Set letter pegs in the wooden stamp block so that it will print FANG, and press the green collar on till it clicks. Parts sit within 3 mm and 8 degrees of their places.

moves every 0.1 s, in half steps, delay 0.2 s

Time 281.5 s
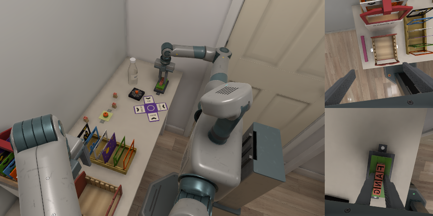C549 R529735510500600500595500470025e613667504 L456647298500600500530500595128e498590226

R501518498
R502490497497500500504
R504446495
R503398490499500502534
R510362470502500501500
R519360449502500501521
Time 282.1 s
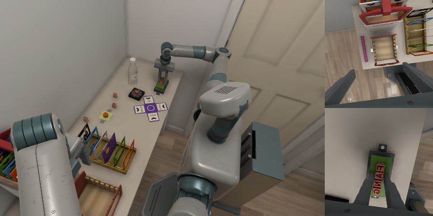C549 R529732510500600499595499470044e613667504 L455647299500600500530500596128e498590226

R521386443
R518416451
R511450466
hold
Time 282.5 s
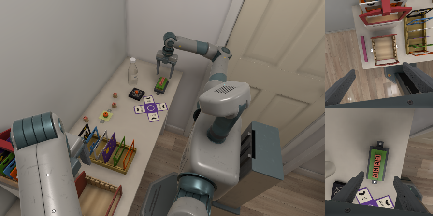C549 R531712503499600500595501469080e613666504 L455647299500600500530500596128e498590226

R504488491
hold
R502496497
hold
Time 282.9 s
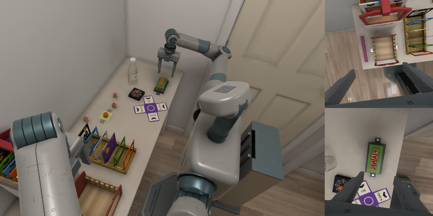C549 R532707500500600500595500470080e613665504 L455647299500600500530500595128e498590226

hold
hold
hold
hold
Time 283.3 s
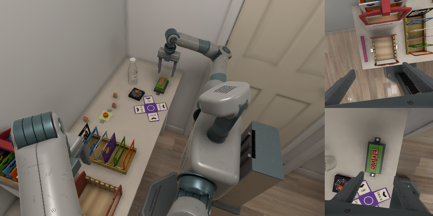C549 R532707500500600500595500470080e613665505 L455647299500600500530500595128e498590226

hold
hold
hold
hold
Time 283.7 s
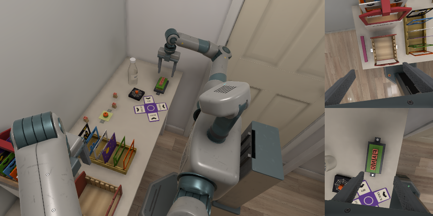C549 R532707500500600500595500470080e613665505 L455647299500600500530500595128e498590226

done
